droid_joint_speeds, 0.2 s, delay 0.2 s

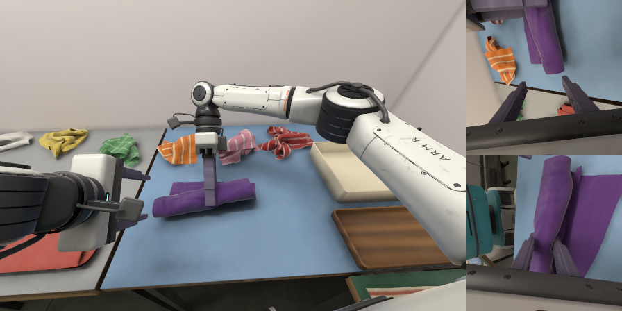R joints 92 11 -98 62 129 -102 -25, 410 -33 52, -60 13 -79, 77 -17 -61, 36. L joints 133 38 -126 140 -113 60 5, 424 124 96, 57 -12 -81, -79 18 -58, 76. Torso joints 212. Base. Head -15 42. Camera 151 -22 427, 72 -19 -67, -26 -97 0

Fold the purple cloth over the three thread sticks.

[-0.08, -0.14, 0.02, -0.35, 0.08, -0.23, -0.10, 0.75, -0.04, -0.02, 0.00, 0.07, -0.17, 0.06, 0.15, 0.41, 0.000, 0.000, 0.000, 0.00, 0.00, 0.00]
